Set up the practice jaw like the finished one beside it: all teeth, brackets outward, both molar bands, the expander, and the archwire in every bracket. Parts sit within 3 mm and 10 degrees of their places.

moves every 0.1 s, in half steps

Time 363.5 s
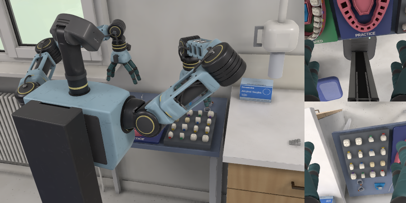C530 R524662523500600500407500537112t519434631i519566631m481566631r481434631e541594449 L454656568500600500593500463112t519566631i519434631m481434631r481566631e380620567

R498498499 L498500499
R498494499 L498494499
R499484497e499486502 L496484499e500486500
R497470497e501470503 L497468497e500470500
R497454497e501454503 L497454497e500454500
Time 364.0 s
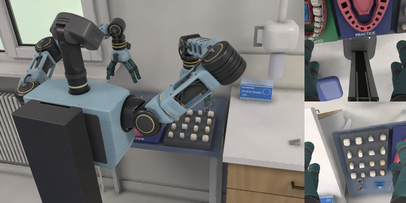C530 R525660523500600500407500537112t519434631i519566631m481566631r481434631e541592449 L454654569500600500593500463112t519566631i519434631m481434631r481566631e380618567

R497438497e499444502 L497440497e503444499
R496432499e497440501 L498434499e503442499
R498436499e497442503 L498436499e503442499
R498442499e499444504 L498440499e503446499
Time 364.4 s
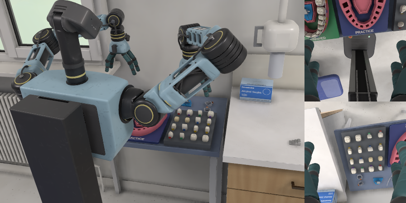C530 R524650523500600500407500537112t519434631i519566631m481566631r481434631e540583449 L454644568500600500593500463112t519566631i519434631m481434631r481566631e380608566

R498444499e499446502 L496444499e502448501
R498446499e501446503 L496446499e502448501
R497446497e501446503 L497448497e500448500
R497446497e501444503 L497446497e500446500
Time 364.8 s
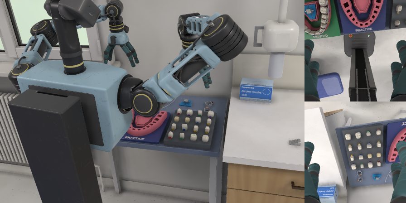C530 R525641523500600500407500537112t519434631i519566631m481566631r481434631e540574449 L454635568500600500593500463112t519566631i519434631m481434631r481566631e380600566

R497444497e499444504 L499444497e502444501
R496446499e500444504 L498446499e502446501
R498448499e500444504 L498448499e500448500
R498456499e502446505 L496458499e499452502
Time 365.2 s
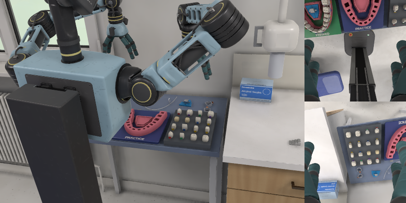C530 R524632523500600500407500537112t519434631i519566631m481566631r481434631e540565449 L454626568500600500593500463112t519566631i519434631m481434631r481566631e380591566

R498470499e502460505 L496470499e499466502
hold
R497494497
hold
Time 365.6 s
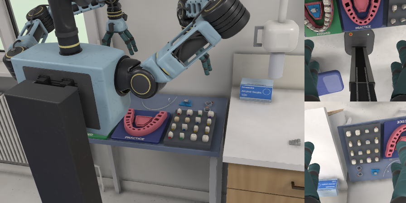C530 R524629523500600500407500537112t519434631i519566631m481566631r481434631e541560449 L454623568500600500593500463112t519566631i519434631m481434631r481566631e380586567

hold
hold
B506502500
B516506500
B526510499
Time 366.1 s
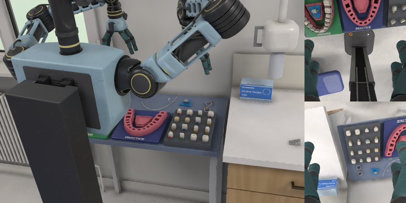C530 R525628525500600501407499537112t519434631i519566631m481566631r481434631e541560453 L454622570500600500593500463112t519566631i519434631m481434631r481566631e380586570

B535514499
B543517500
B547518500
B548518499
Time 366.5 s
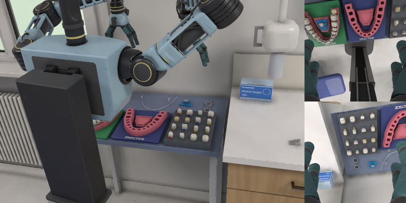C530 R525628546500600500407500537112t519434631i519566631m481566631r481434631e541560472 L454623591500600500593500463112t519566631i519434631m481434631r481566631e380586589

B546518499
B543517499
B536514499
B528511500
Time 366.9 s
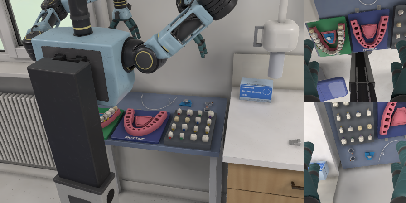C530 R525629566500600500407500538112t519434631i519566631m481566631r481434631e541560491 L455623611500600500593500462112t519566631i519434631m481434631r481566631e381586609

B518507500
hold
hold
hold
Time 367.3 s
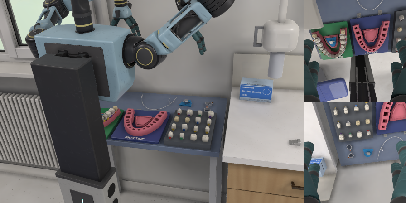C530 R525628570500600500407500538112t519434631i519566631m481566631r481434631e541560495 L455623616500600500593500462112t519566631i519434631m481434631r481566631e381586614

hold
hold
hold
hold
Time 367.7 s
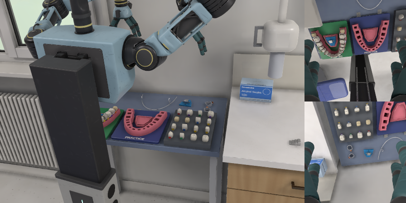C530 R526628570500600500407500538112t519434631i519566631m481566631r481434631e541560496 L455623615500600500593500462112t519566631i519434631m481434631r481566631e381586614

hold
hold
hold
hold
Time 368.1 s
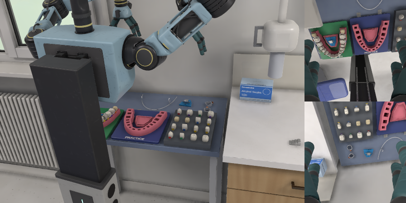C530 R525628570500600500407500538112t519434631i519566631m481566631r481434631e541560496 L455622615500600500593500462112t519566631i519434631m481434631r481566631e381586614

hold
hold
hold
R504500495502500501500
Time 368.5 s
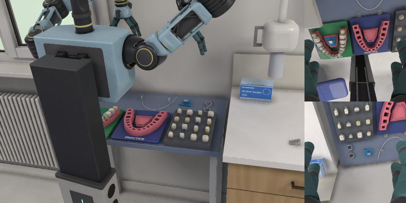C530 R526628570500600500407500538112t519434631i519566631m481566631r481434631e541560496 L455623616500600500593500462112t519566631i519434631m481434631r481566631e381586614

R517502494506500502500e505508487
R533504491509498505500e507516475
R547510488511496506500e512522464
R559518484514494509500e515534454
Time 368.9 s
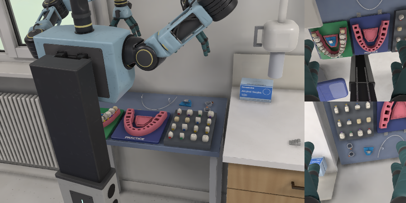C530 R530629569497600504407496537112t519434631i519566631m481566631r481434631e543562492 L455622615500600500593500462112t519566631i519434631m481434631r481566631e381586614

R567528480517490511500e520546446
R568540479520486514500e522560442
R562554478524480515500e524574443
R549572482526474516500e525586450
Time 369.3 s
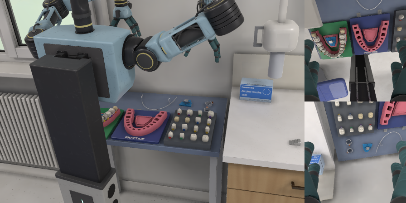C530 R541635566488598515406484529112t519434631i519566631m481566631r481434631e546572482 L455622615500600500593500462112t519566631i519434631m481434631r481566631e381586614

R533588491528466517500e528598459
R508602501529458515500e530608477
R482612514529448513500e530614494
R453618527530438511500e530614511
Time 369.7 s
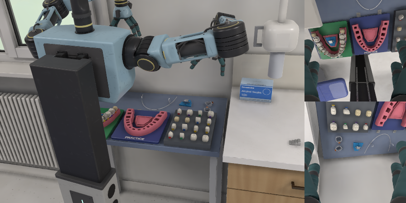C530 R545651566474593526404472504112t519434631i519566631m481566631r481434631e551589476 L455622615500600500593500462112t519566631i519434631m481434631r481566631e381586614

R428616539531430508500e530608535
R408610546531424503500e525598552
R394604548530420499500e522584566 Le503500499
R388594543530418494500e518572577
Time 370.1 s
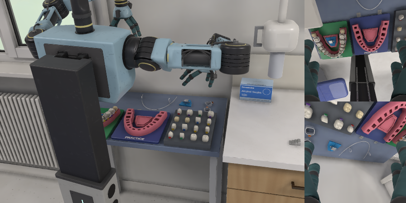C530 R532670574459587528413471460112t519434631i519566631m481566631r481434631e555605483 L455622615500600500593500462112t519566631i519434631m481434631r481566631e381586614

R390582536528416489500e515548585
R398574526526418486500e511532585
R412564518523422483500e508518582
R426556509520428482500e504510574
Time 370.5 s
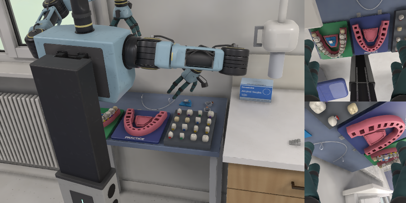C530 R515683579453586520440485421112t519434631i519566631m481566631r481434631e557612497 L455622616500600500593500462112t519566631i519434631m481434631r481566631e381586614

R444548502518438481500e502498569
R460540498515448484500e500494558
R474530496509458486500e500490545
R482520496506470489500e499496532
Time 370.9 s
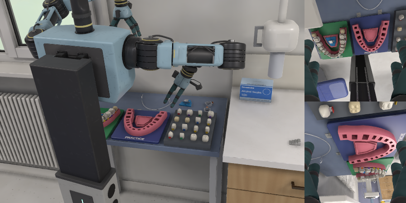C530 R507690580456589513468498405112t519434631i519566631m481566631r481434631e557612506 L455622616500600500593500462112t519566631i519434631m481434631r481566631e381586614

Re498498523
R493504495501492496500
hold
hold
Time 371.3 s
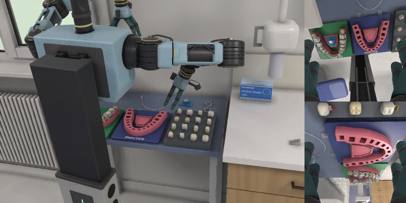C530 R506692579457590511475500403112t519434631i519566631m481566631r481434631e557611509 L455622615500600500593500462112t519566631i519434631m481434631r481566631e381586614

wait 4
R496498499
hold
hold
R497508497t500511500i500490500m500490500r500510500 L497488497t500489500i500511500m500511500r500489500
R497522497t500512500i500488500m500488500r500512500 L497472497t500488500i500512500m500512500r500488500e503476493
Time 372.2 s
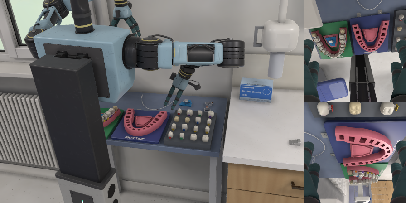C530 R506692579458590511475500403112t519436631i519564631m481564631r481436631e557612509 L455622615500600500593500462112t519564631i519436631m481436631r481565631e381586614

R497552497t500511500i500489500m500489500r500511500 L497446497t500489500i500511500m500511500r500488500e502452484
R497576497t500510499i500490499m500490499r500510499 L497426497t500489499i500511499m500511499r500489499e503434475
R497584497t500511500i500489500m500489500r500511500 L497430497t500489500i500511500m500511500r500489500e504444478
R497576497t500511500i500489500m500489500r500511500 L497450497t500488500i500511500m500511500r500489500
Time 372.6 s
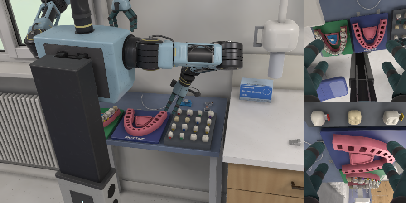C530 R506702579457590510475499403083t519451631i519550631m481550631r481450631e556615512 L455612615500600500593500462082t519548631i519450631m481450631r481550631e381577611

R497550497t500512500i500488500m500488500r500512500 L497476497t500488500i500512500m500512500r500488500
R498526499t500512500i500489500m500489500r500511500 L496492499t500488500i500511500m500511500r500488500
Rt500505500i500489500m500489500r500511500 Lt500495500i500511500m500511500r500490500
R498502499t500505500i500495500m500496500r500504500 Lt500495500i500505500m500505500r500495500
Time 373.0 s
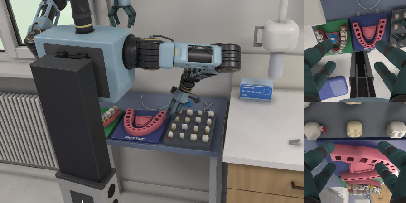C530 R506709579457590510475500403057t519464631i519538631m481538631r481462631e556618514 L455610615500600500593500462056t519535631i519463631m481463631r481537631e382576610

Ri500495500m500495500r500505500 Lt500499500i500501500m500501500r500499500
Rt500508499i500491499m500491499r500509499 L497500497t500492499i500509499m500509499r500491499
Rt500501500i500499500m500499500r500501500 Lt500499500i500501500m500501500r500499500
Ri500500499m500499500r500501500 Lt500493499i500512498m500512498r500489498
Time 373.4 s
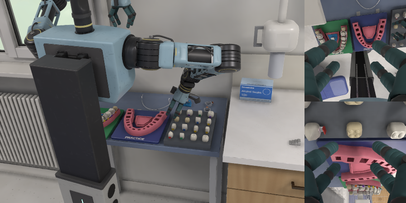C530 R506709579458590511475500403045t519470631i519531631m481531631r481469631e556618514 L455610615500600500593500462046t519530631i519469631m481469631r481531631e382576610

Ri500502500m500502500r500498500 Lt500503500i500498500m500498500r500502500
Ri500501500 Li500498500m500498500
hold
hold
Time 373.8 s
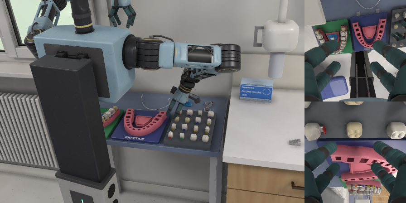C530 R506709579458590511475500403050t519467631i519533631m481533631r481467631e556618514 L455610615500600500593500462049t519533631i519468631m481468631r481532631e382576610

L495498496
hold
hold
L494500498
hold
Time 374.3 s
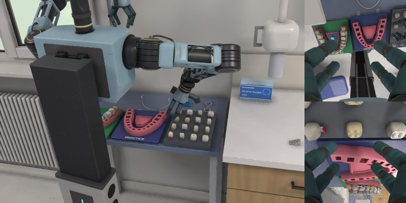C530 R506709579458590511475500403050t519467631i519533631m481533631r481467631e556618514 L455610615500600500593500462050t519533631i519467631m481467631r481533631e381576610

hold
hold
R501504498t500505500i500495500m500495500r500505500
R501512498
R501526498t500505500i500495500m500495500r500505500
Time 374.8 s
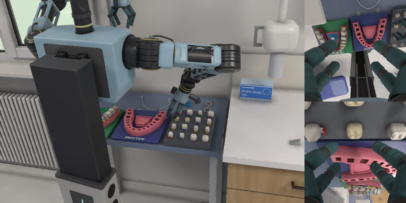C530 R506710579458590511475500403044t519470631i519530631m481530631r481470631e556618514 L455610615500600500593500462050t519533631i519467631m481467631r481533631e381576610

R501538498503500499500t500505500i500495500m500495500r500505500
R501536498t500505500i500495500m500495500r500505500
R500528500t500505500i500495500m500495500r500505500
R499516497t500506500i500495500m500495500r500505500
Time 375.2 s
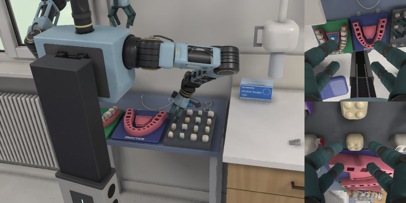C530 R507716579458590511475501403033t519476631i519525631m481525631r481475631e555621516 L455610615500600500593500462050t519533631i519467631m481467631r481533631e381576610

Rt500506500i500495500m500495500r500505500
Rt500506500i500495500m500495500r500505500
Rt500506500i500495500m500495500r500505500
Rt500506500i500495500m500495500r500505500
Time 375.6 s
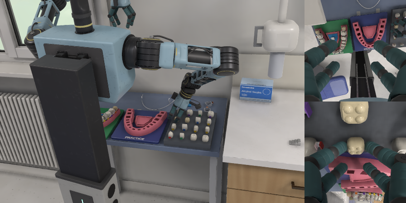C530 R507717579458590512475501403022t519482632i519520631m481519631r481481631e555621516 L455610615500600500593500462050t519533631i519467631m481467631r481533631e381576610

Rt500500499i500499500m500495500r500505500
Rm500495500r500505500
R496500499i500500499m500495500r500505500
R498498499t500503499i500495499m500497499r500503499
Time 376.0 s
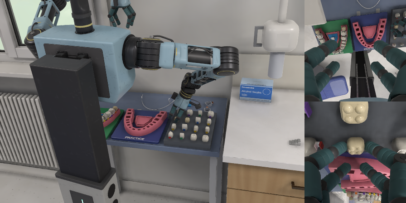C530 R507717579458590512475501403022t519481631i519520631m481514631r481486631e555621516 L455610615500600500593500462050t519533631i519467631m481467631r481533631e381576610

R498492499t500509498i500487496m500490496r500510496
R498474499500498500500t500514495i500480492m500484492r500516492
R496448500500496500500t500515494i500478491m500483491r500517491
R489430500500482500500i500478490
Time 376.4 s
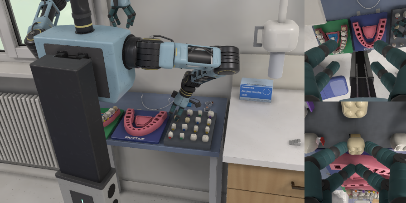C530 R507713579458590511476501403018t519484630i519518631m481506628r481494628e555620515 L455610615500600500593500462050t519533631i519467631m481467631r481533631e381576610

R480422501500462500500t500514495m500489494r500511494e503470516 L497498497
R468436505500432500500e494480545
R456458509500404500500i500478491
R446480512498382499500
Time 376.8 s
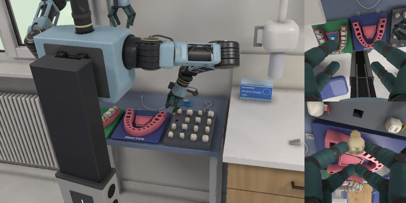C530 R503703579457590498508501400018t519484630i519518631m481506628r481494627e555616520 L455610614500600500593500462050t519533631i519467631m481467631r481533631e381576610

R444492513497370501500
R443496515497364501500
R443496515500360500500
R445496516500360500500
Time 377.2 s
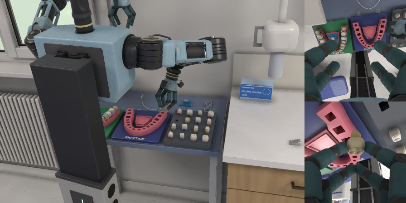C530 R494702581470590468574500433018t519484630i519518631m481506628r481494627e546619539 L455610615500600500593500462050t519533631i519467631m481467631r481533631e381575610

R446496518500360500500e405500610
R447498521500360500500
R448498523500360500500
R449498528500360500500
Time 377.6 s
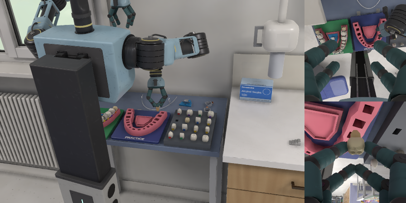C530 R486702585502590456600501506018t519484630i519518631m481506628r481494627e530619556 L455610615500600500593500462050t519533631i519467631m481467631r481533631e381576610

R449498528500358500500
R448498530500358500500
R448498532500360500500
R444498535500360500500
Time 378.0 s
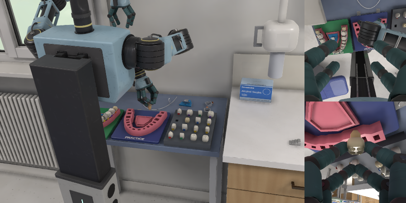C530 R479702590533590471564501577018t519484630i519518631m481506628r481494627e515618565 L454610615500600500593500462050t519533631i519467631m481467631r481533631e381576610

R442498534500360500500
R440498535500360500500
R438498534500360500500
R435498535500360500500
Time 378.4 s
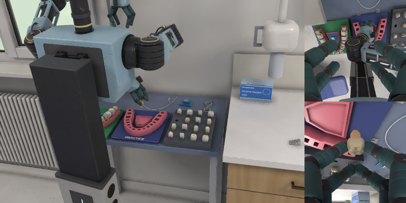C530 R469702597544590504490501599018t519484630i519518631m481506628r481494627e506614569 L454610615500600500593500462050t519533631i519467631m481467631r481533631e381576610

R434498533499360502500
R432500532499362502500
R434502528499366502500
R440508524500380500500
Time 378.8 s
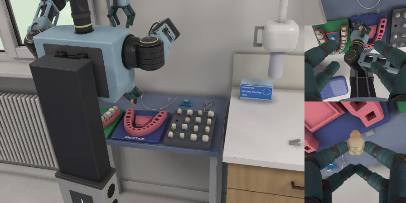C530 R458702604528590533422501563018t519484630i519518631m481506628r481494627e503608570 L454610615500600500593500462050t519533631i519467631m481467631r481533631e381576610

R451516518502402501500
R466522511502432501500
R482520504499460502500
R491516501
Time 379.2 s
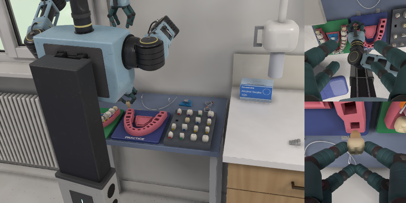C530 R451705607511590543402501522018t519484630i519518631m481506628r481494627e502607570 L454610615500600500593500462050t519533631i519467631m481467631r481533631e381576610

R498508499500492500500
hold
R501500498
hold
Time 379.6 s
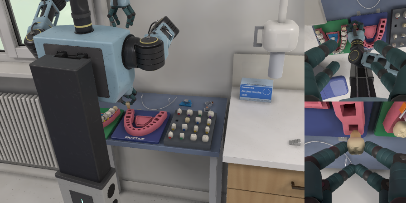C530 R450706607509590543402501519018t519484630i519518631m481506628r481494627e502607570 L454610615500600500593500462050t519533631i519467631m481467631r481533631e381576610

hold
hold
hold
R503498497
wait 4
R501500496499500502500
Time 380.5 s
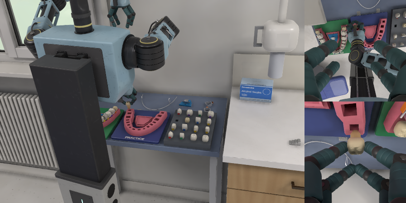C530 R451706607509590543402501519018t519484630i519518631m481506628r481494627e502607570 L454610615500600500593500462050t519533631i519467631m481467631r481533631e381576610

R502500494
R505502493500500504500
R505506493500498506500
R504516495
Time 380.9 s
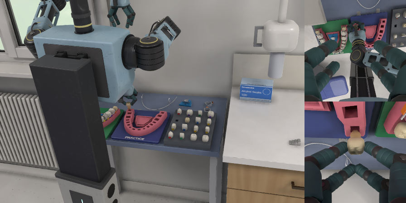C530 R451707606507590543402498518018t519484630i519518631m481506628r481494627e504607570 L454610615500600500593500462050t519533631i519467631m481467631r481533631e381576610

R501524496
R501530496
R501532496
R501526498
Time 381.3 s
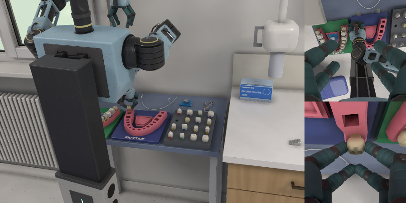C530 R451712606506590542402498518018t519484630i519518631m481506628r481494627e504610570 L454610615500600500593500462050t519533631i519467631m481467631r481533631e381576610

R499516497
R500508496
hold
hold
hold
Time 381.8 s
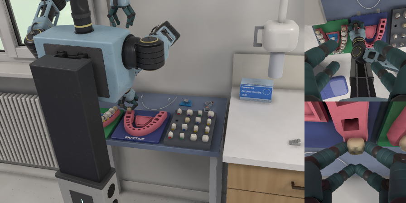C530 R451714606506590543402498518018t518484630i519518631m481506628r481494627e503612570 L454610615500600500593500462050t519533631i519467631m481467631r481533631e381576610

R501500498t500510496i500482493m500492496r500508496
Rt500503499i500494498m500497499r500503499
Rt500499500i500501500m500501500r500499500
R501496496t500497500i500503500m500503500r500497500
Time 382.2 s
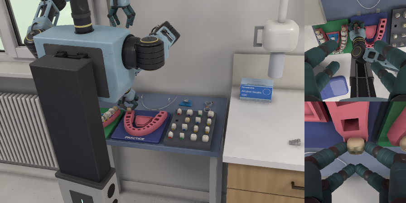C530 R451714606506590542402498518020t518483631i519519631m481507628r481493628e503612570 L454610615500600500593500462050t519533631i519467631m481467631r481533631e381576610

R501480496t500495500i500505500m500505500r500495500
R504464495500502500500t500483500i500517500m500521502r500479502
R513450488500508500500t500483500i500517500m500525503r500475503
R528446476500516500500t500487500i500512500m500522502r500478502
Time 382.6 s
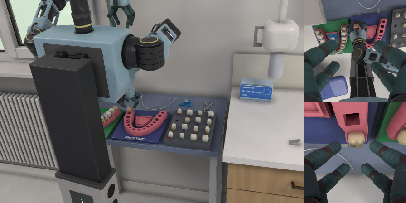C530 R452709606506590542402498519046t518469631i519531631m481521630r481479630e505609570 L454610615500600500593500462050t519533631i519467631m481467631r481533631e381576610

R559458456500530500500t500495500m500514501r500486501
R589474435501544498500
R615490415501558498500
R634498401501568498500
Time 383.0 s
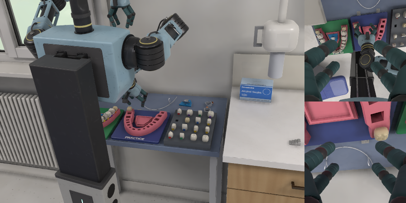C530 R464704597515590540408498539056t518464631i519536631m481534631r481466631e513604567 L454610615500600500593500462050t519533631i519467631m481467631r481533631e381576610

R643500392501572498500
R647500389499576497500m500501500r500499500e603506443
R647500387499576497500e618524419
R646500386499576497500e630544389
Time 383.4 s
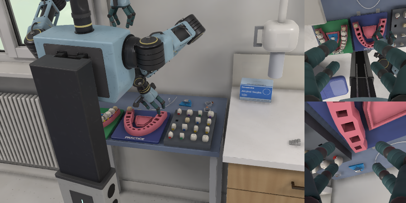C530 R488704579530590531432498573056t518464631i519536631m481535631r481465631e530605558 L454610615500600500593500462050t519533631i519467631m481467631r481533631e381576610

R644502383499576497500e635558352
R644502383499578497500e626562319
R647504382497578497500e603550300
R647506382497578497500e575530295
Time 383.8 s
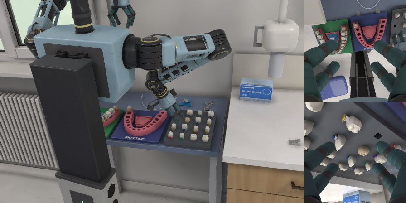C530 R509704563539591517463498593056t518464631i519536631m481535631r481465631e551614531 L455610615500600500593500462050t519533631i519467631m481467631r481533631e381576610

R644512383498576495500e547514302
R636518389498572495500
R618522401498562495500
R596522421499552497500
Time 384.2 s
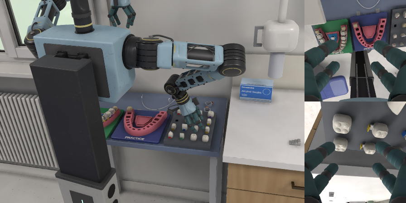C530 R535707543543590497509500600056t518464631i519536631m481535631r481465631e557614501 L455610614500600500593500462050t519533631i519467631m481467631r481533631e381575610

R564516445499536497500
R538510467499522497500
hold
hold
